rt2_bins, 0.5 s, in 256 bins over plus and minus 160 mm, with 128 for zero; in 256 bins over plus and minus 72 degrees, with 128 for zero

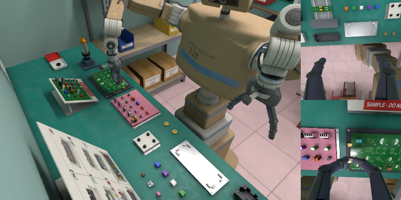R 394 -317 72, -1 1 -100, 1 -100 -1, 8, tips 0 -13 145, 0 12 146. L 274 351 291, 0 0 -100, 0 -100 0, 126, tips 0 75 146, 0 -74 147. Base. Camera 785 528 787, -43 -59 -68, -81 59 0

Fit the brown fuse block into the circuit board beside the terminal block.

0 135 112 107 128 127 128 255 128 128 128 128 128 128 128 128 128 128 128 128 0 128 128 128 128 128 128 128 128 128
